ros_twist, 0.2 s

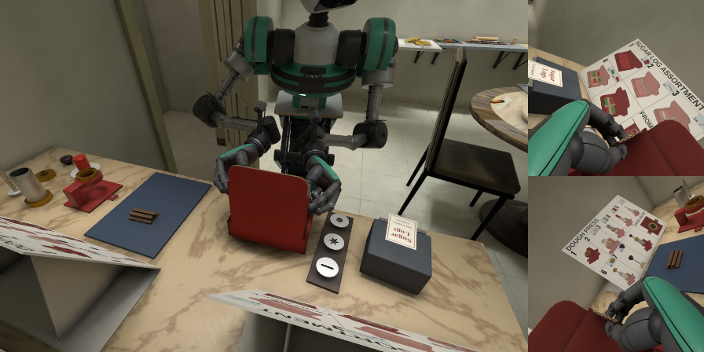R 639 -165 151, 94 23 -25, 22 -97 -9, 0, tips 16 40 123, 24 54 126, 7 55 124, -10 43 56, -22 42 51. L 660 10 143, 86 -45 -24, -44 -89 10, 0, tips 17 -41 124, 25 -56 126, 5 -56 124, -10 -43 56, -22 -42 51. Base. Camera 1052 -20 512, -78 -13 -61, -16 99 0

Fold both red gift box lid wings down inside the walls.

right_twist: {linear: {x: -0.015, y: 0.003, z: -0.004}, angular: {x: 0.00, y: 0.00, z: 0.00}}
right_gripper: {position: 0.001}
right_thumb: {thumb_x: 0.000, thumb_y: 0.000, thumb_z: 0.000}
right_index: {index_x: 0.000, index_y: 0.000, index_z: 0.000}
right_middle: {middle_x: 0.000, middle_y: 0.000, middle_z: 0.000}
right_ring: {ring_x: 0.000, ring_y: 0.000, ring_z: 0.000}
right_little: {little_x: 0.000, little_y: 0.000, little_z: 0.000}
left_twist: {linear: {x: -0.016, y: 0.002, z: -0.004}, angular: {x: 0.00, y: 0.05, z: 0.00}}
left_gripper: {position: 0.000}
left_thumb: {thumb_x: -0.006, thumb_y: 0.003, thumb_z: 0.001}
left_index: {index_x: -0.005, index_y: 0.003, index_z: 0.001}
left_middle: {middle_x: 0.000, middle_y: 0.000, middle_z: 0.000}
left_ring: {ring_x: 0.000, ring_y: 0.000, ring_z: 0.000}
left_little: {little_x: 0.000, little_y: 0.000, little_z: 0.000}
cmd_vel: {linear: {x: 0.000, y: 0.000}, angular: {z: 0.00}}
